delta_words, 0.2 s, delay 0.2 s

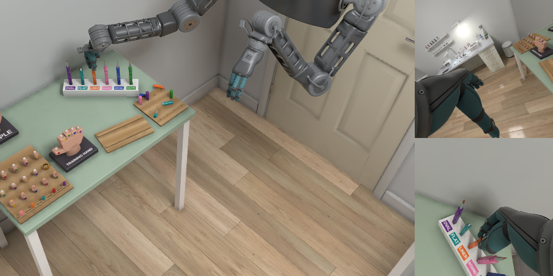R -366 1408 1557, 4 99 -10, -48 11 87, 5, tips 14 36 124, 24 55 125, 6 57 125, -10 43 55. L 190 1163 1232, 0 100 0, 52 0 85, 96, tips 15 12 123, 21 -106 124, 4 -106 125, -13 -107 122. Base. Camera 2301, 5 76 65, 100 -7 0

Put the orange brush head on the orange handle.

R down 1 cw 43 close 5t502511497i499496498m500495498r500499501 L right 0 tipaway 0 B500500500
